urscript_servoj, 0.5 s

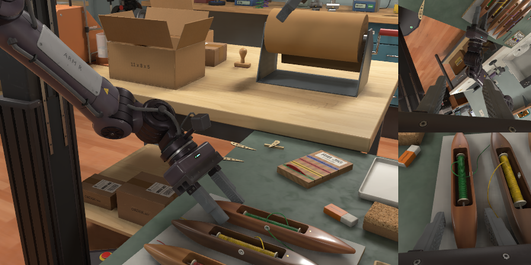R joints 27 36 -95 78 37 -45 -105, 482 -189 829, 76 -12 -64, -15 -99 0, 54. L joints 89 40 -104 71 -71 55 -35, 498 134 1140, -37 -69 -63, 47 -72 52, 50. Torso joints 926. Camera 669 -804 1245, -34 86 -39, 93 37 1
servoj([0.4734, 0.6225, -1.6646, 1.3617, 0.6516, -0.7923, -1.8277]) # right
rq_move(130) # right
servoj([1.5496, 0.6943, -1.8108, 1.2422, -1.2309, 0.9525, -0.6064]) # left
rq_move(139) # left
set_torso([0.926])

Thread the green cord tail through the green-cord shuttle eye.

servoj([0.5020, 0.7474, -1.7125, 1.6417, 0.7868, -0.9141, -1.9691]) # right
